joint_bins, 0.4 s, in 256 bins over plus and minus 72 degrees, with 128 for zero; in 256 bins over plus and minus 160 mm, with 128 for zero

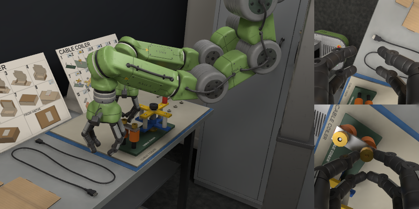R joints -43 31 8 63 135 127 152, 470 160 127, 0 0 -100, 90 43 0, 18, tips 18 -17 147, 18 17 148, -18 7 143, -18 -7 143. L joints 41 -19 67 62 125 142 -83, 382 453 177, 1 -1 -100, 98 22 0, 32, tips 19 24 147, 18 -23 146, -18 -24 147, -18 24 146. Torso joints 840. Base. Camera -95 1259 737, 34 -85 -41, -91 -40 7

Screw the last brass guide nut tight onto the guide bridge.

128 132 130 118 131 122 63 53 128 124 128 128 132 128 128 131 128 128 125 128 128 128 128 128 128 128 128 64 128 128 128 128 128 128 128 128 128 128 128 128 128 128 128 128
